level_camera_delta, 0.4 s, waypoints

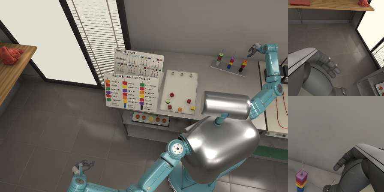R 749 1189 1094, -33 93 14, 40 0 92, 25, tips 15 19 124, 15 75 125, 7 44 72. L -367 1093 257, 41 67 62, 90 -42 -14, 36, tips 15 -21 125, 21 -72 126, 4 -72 125. Base. Camera 1433, -5 85 52, 100 6 0

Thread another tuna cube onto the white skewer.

R362530419499447504501t500500500i500500500m500500502 L500500500t500500500i500500500m501500500
